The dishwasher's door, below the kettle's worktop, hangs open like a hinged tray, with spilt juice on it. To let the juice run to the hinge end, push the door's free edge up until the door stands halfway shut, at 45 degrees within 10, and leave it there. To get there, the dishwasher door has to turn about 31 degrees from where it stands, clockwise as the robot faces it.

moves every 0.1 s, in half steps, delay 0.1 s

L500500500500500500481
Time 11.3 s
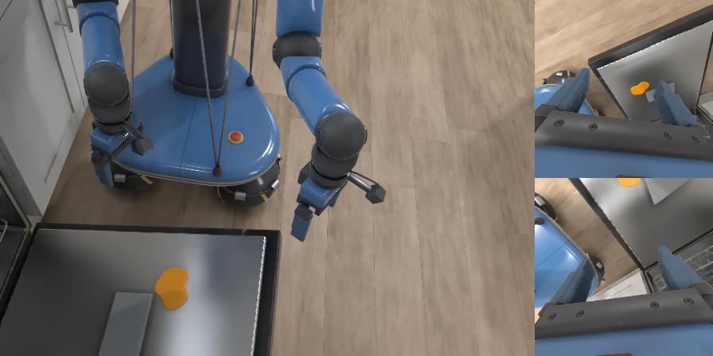C556 R452727401503600491450493413094e430682482 L549704364501600490438493422094e539673444

R494494508498502500500 L504512506500498504500
R484488522494504500500 L508532516502496512462
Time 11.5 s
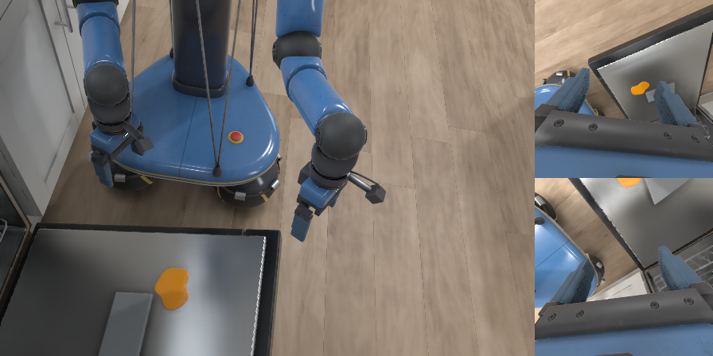C556 R452727401503600491450493413094e430682482 L549704364501600490438493422094e539673444

R472480536490508498500 L514554528502492522500
R461472550486510498500 L518572540502490528461
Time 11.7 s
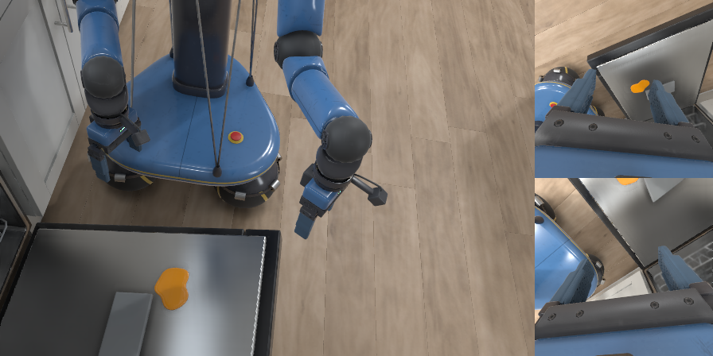C556 R449725404503599488448491415094e429682486 L551709366495599491440490420069e540674445

R455468558484512498500 L519578546500488532500
R451468559484514498500 L517576546500486532471
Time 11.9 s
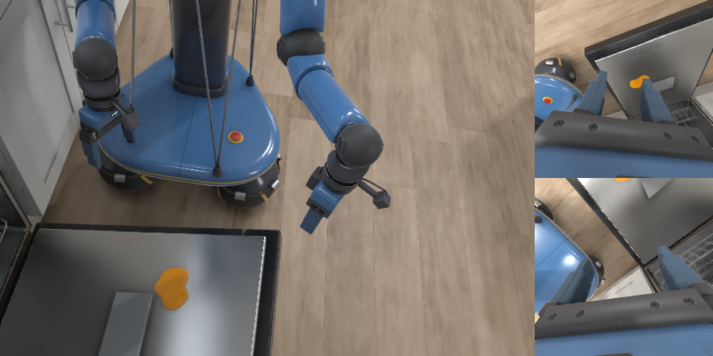C556 R445722410503598482445487418094e427683494 L553718371484598492445484418040e542676450

R451468559484514498500 L515574546500484532500
R453468557484512498500 L511570546498484532476
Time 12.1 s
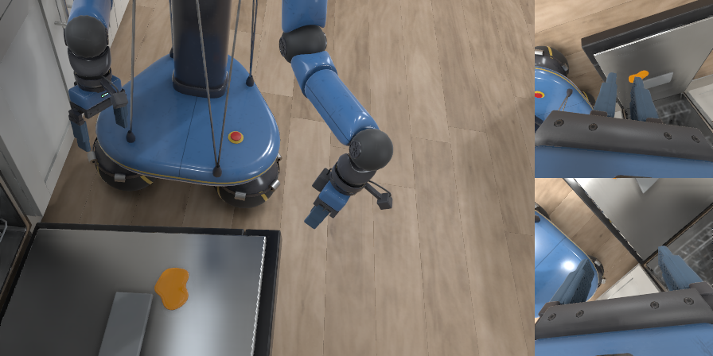C556 R441719415503597477441483421094e425682504 L554724375475596490451479415023e543677455

R459472550486510498500 L509566546496482532500
R470480538490508498500 L509564546496482530500
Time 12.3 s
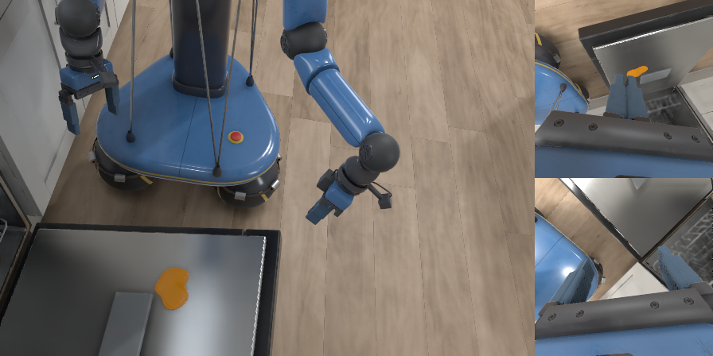C556 R434714423503595469437478426094e424681515 L556734381461591487462471412000e544679460

R482488524494506500500 L508562544496480530500
R492496510 L506558542496480530500
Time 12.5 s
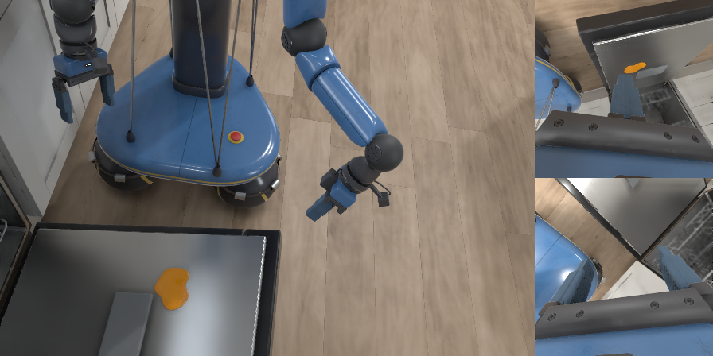C556 R431712427503594466434476428094e424679522 L557741386451586482472465410000e545680464

L508554542496480528500
L506552542494478528500
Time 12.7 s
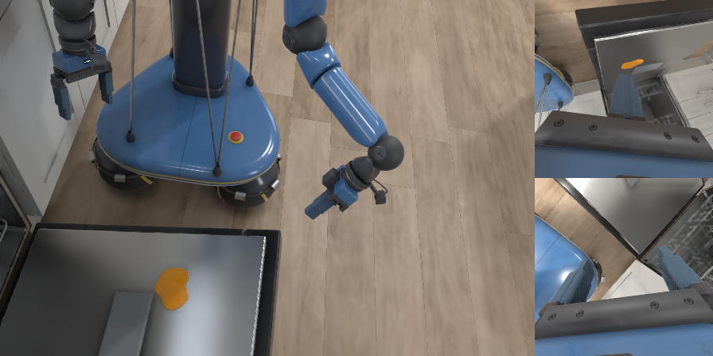C556 R431712427502594466434476429094e424678525 L557748391443579476484461409000e546680467

L504552540494476528500
L506550540496476526500
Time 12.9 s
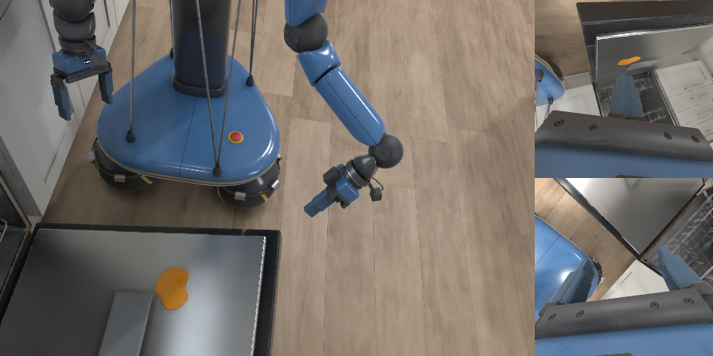C556 R431712427502594466434476429094e424678524 L558754395437571469496458409000e546680469

L506546536496476524500
L506546536494476524500
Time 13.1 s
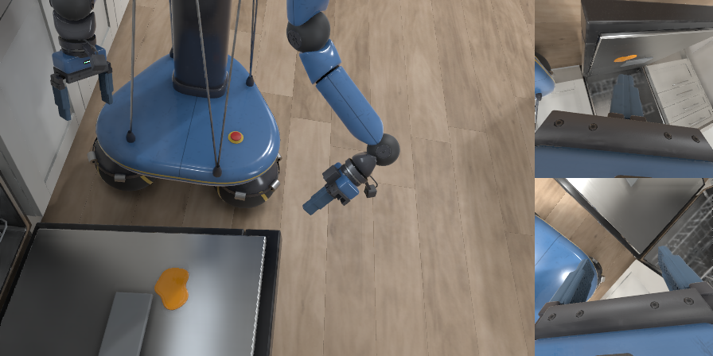C556 R431712427502594466434476429094e424678524 L558759400434564462509457410000e548680470

L504538532496480522500
L504528524498484516500
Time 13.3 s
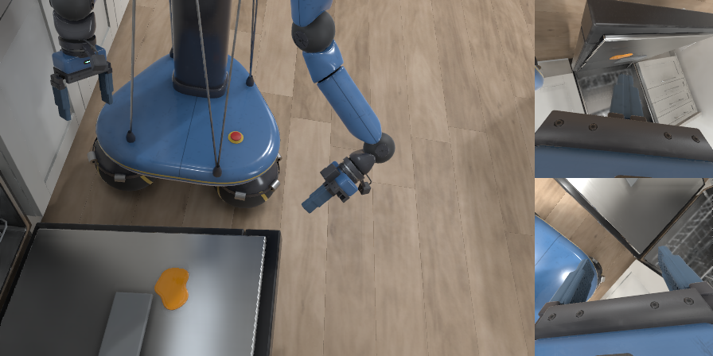C556 R431712427502594466434476429094e424678524 L559764404432557454522456413000e551680470

L502518516498488508500
hold
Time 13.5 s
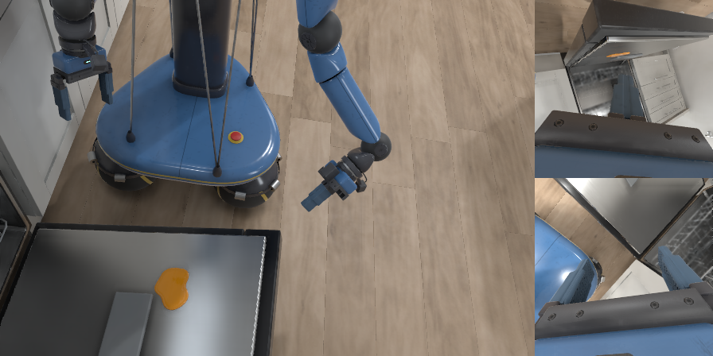C556 R431712427502594466434476429094e424678524 L559767406431553450529456415000e554679469

hold
hold
